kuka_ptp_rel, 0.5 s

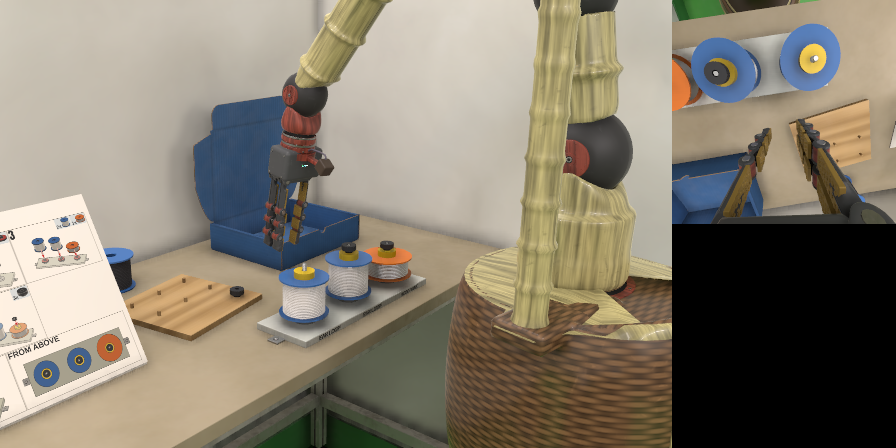R joints -12 9 38 96 4 28 4, 572 129 142, 14 7 -99, -8 100 6, 40. Torso joints 250. Base. Camera -512 947 596, 72 -63 -30, -66 -76 1

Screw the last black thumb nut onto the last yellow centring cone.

PTP_REL {A1 -3.67, A2 9.35, A3 -3.15, A4 -8.95, A5 -5.82, A6 7.80, A7 -27.78}
